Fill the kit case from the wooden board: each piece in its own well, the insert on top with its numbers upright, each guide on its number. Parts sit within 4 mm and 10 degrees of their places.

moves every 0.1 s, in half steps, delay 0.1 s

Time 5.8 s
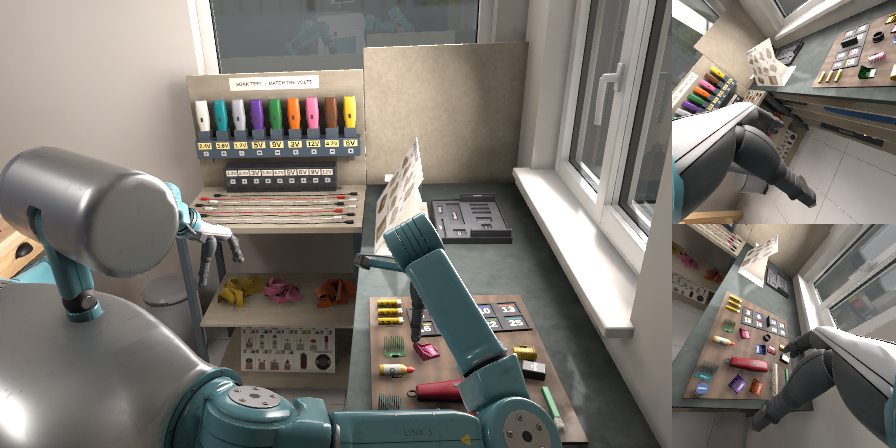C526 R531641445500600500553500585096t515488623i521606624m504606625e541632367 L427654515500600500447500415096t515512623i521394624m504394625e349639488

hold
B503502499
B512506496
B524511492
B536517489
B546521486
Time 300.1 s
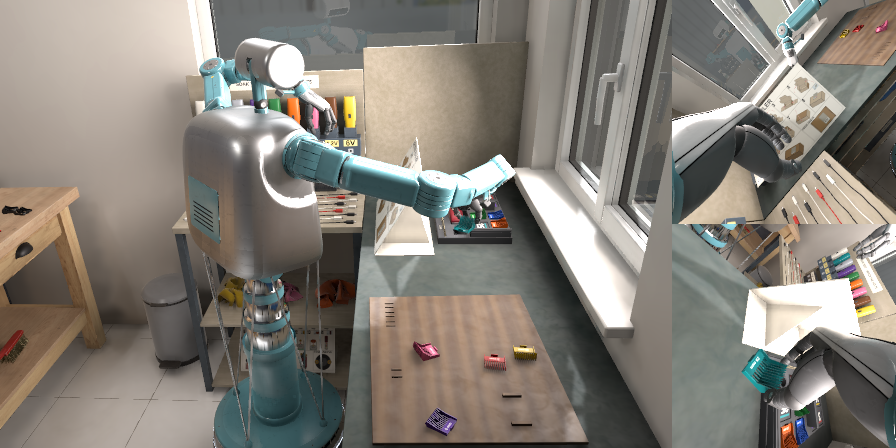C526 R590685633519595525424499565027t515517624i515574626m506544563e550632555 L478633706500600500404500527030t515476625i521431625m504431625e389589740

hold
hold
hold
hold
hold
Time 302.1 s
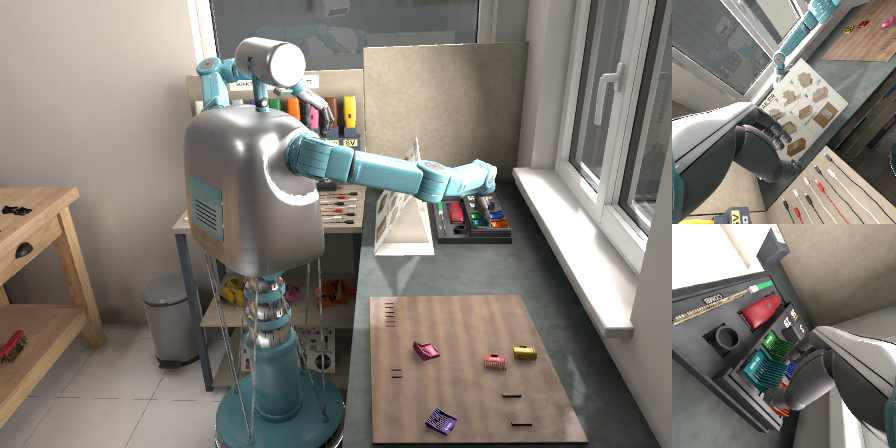C526 R613700664529596499509499600027t515517624i515574626m506544563e553637589 L476633707500600500403500525030t515476625i521431625m504431625e386588742

hold
hold
R499502498
R501504497
R501506497
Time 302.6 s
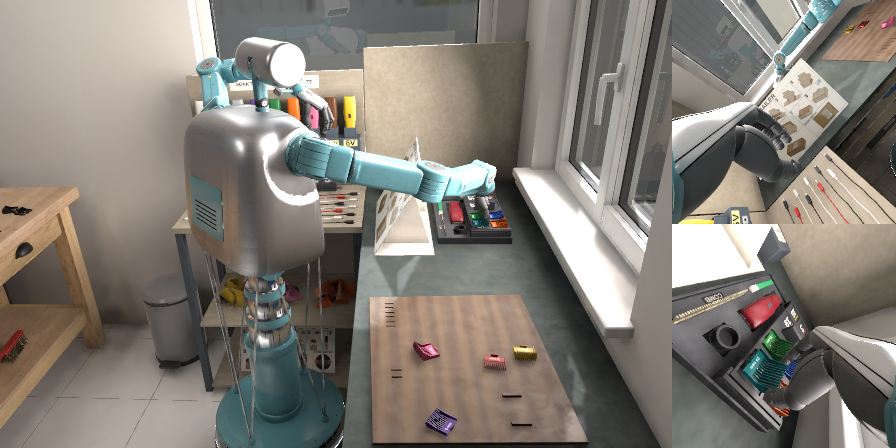C526 R613700664530595498509499600027t515517624i515574626m506544563e553637589 L476633707500600500403500525030t515476625i521431625m504431625e386588742

R500508500
R499508498
R500506500
R500504500
hold
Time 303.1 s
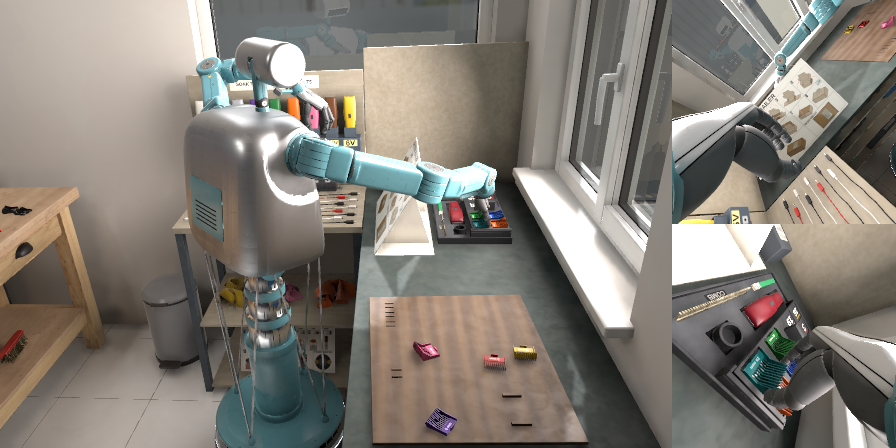C526 R613702663530595498509499600027t515517624i515574626m506544563e553638589 L476633707500600500403500525030t515476625i521431625m504431625e386588742

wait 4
R499500498
hold
hold
hold
Rt500504499i500495499m500501500
Rt500501500i500500501m500500499
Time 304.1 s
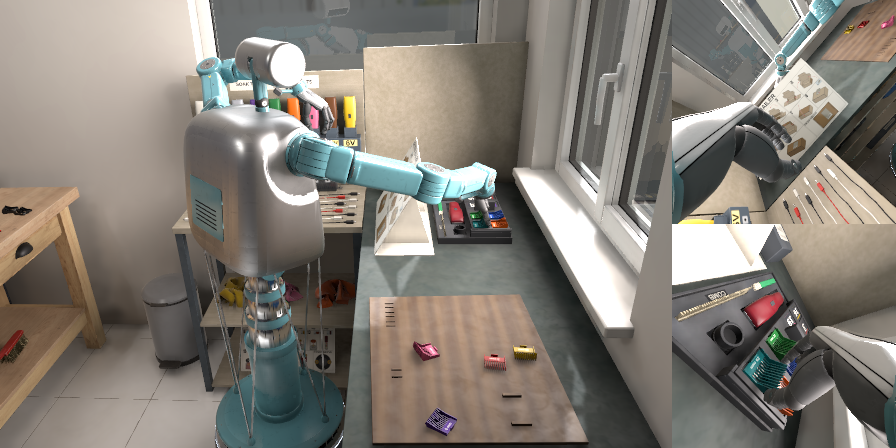C526 R613702663530595498509499600027t515517624i515574626m506544563e553638589 L476633707500600500403500525030t515476625i521431625m504431625e386588742

Rt500499500i500501500m500499500
Rt500498500i500502500m500499500
Rt500498500i500502499
Rt500497500i500503500
Rt500498500i500503500m500500503
Rt501500500m500500506
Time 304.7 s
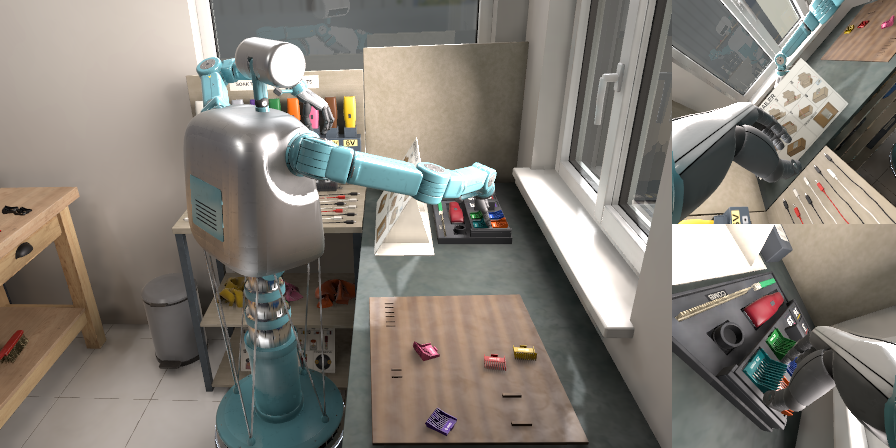C526 R613702663530595498509499600032t515514624i515578626m506543563e553638589 L476633707500600500403500525030t515476625i521431625m504431625e386588742

Rt500501500m500501507
Rt500501500m500500506
Ri500499500m500500505
Rm500500504
hold
